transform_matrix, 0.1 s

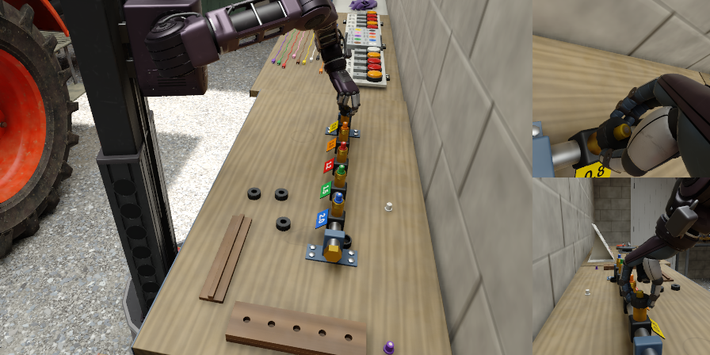R 520 41 952, 0 0 -100, 45 -89 0, 28, tips 12 19 104, 20 59 105, 5 59 105, -8 35 48, -18 34 43. Base. Camera 189 -998 1495, 7 80 -60, 100 -9 0
matrix: 0.892 0.453 0.001 0.520 0.453 -0.891 -0.003 0.041 0.000 0.003 -1.000 0.952; gripper: 0.028; thumb: 0.012 0.019 0.104; index: 0.020 0.059 0.105; middle: 0.005 0.059 0.105; ring: -0.008 0.035 0.048; little: -0.018 0.034 0.043
base: 0.000 0.000 0.000

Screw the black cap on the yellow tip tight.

matrix: 0.756 0.655 -0.009 0.519 0.655 -0.756 -0.003 0.040 -0.009 -0.003 -1.000 0.952; gripper: 0.033; thumb: 0.012 0.014 0.104; index: 0.020 0.063 0.106; middle: 0.006 0.062 0.105; ring: -0.009 0.034 0.048; little: -0.018 0.034 0.044
